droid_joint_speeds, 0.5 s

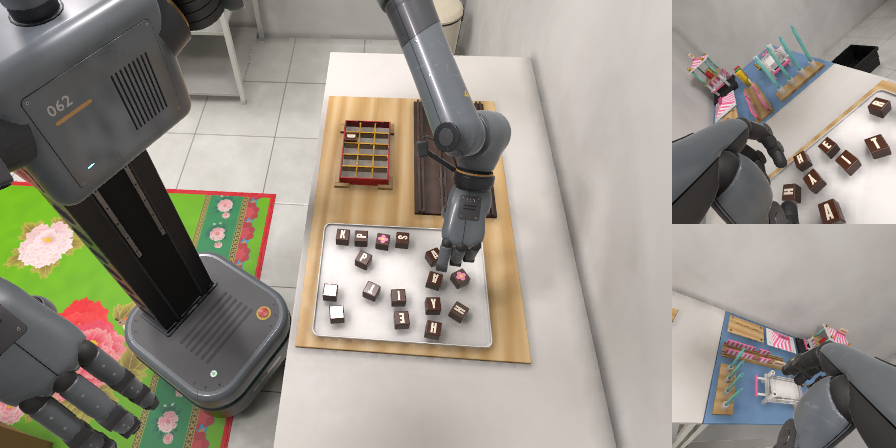R joints 28 76 17 119 -102 102 -148, 461 -258 455, 1 -1 -100, 100 0 1, 96, tips 17 -13 122, 29 106 123, 6 107 125, -18 107 121. L joints 87 67 -103 89 134 -35 -51, 629 227 144, -1 -1 -100, -43 90 -1, 22, tips 18 -20 108, 26 -72 109, 6 -44 75, -13 -40 66. Torso joints 711. Camera 731 -229 890, -34 44 -83, 82 57 -3

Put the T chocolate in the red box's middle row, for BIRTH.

[0.00, 0.00, 0.00, 0.00, 0.00, 0.00, 0.00, 0.00, 0.000, 0.000, 0.000, 0.000, 0.000, 0.000, 0.000, 0.000, 0.000, 0.000, 0.000, 0.000, -0.51, -0.15, 0.60, 0.19, -0.53, -0.28, 0.21, 0.77, 0.000, 0.000, 0.000, 0.000, 0.000, 0.000, 0.000, 0.000, 0.000, 0.000, 0.000, 0.000, 0.000]
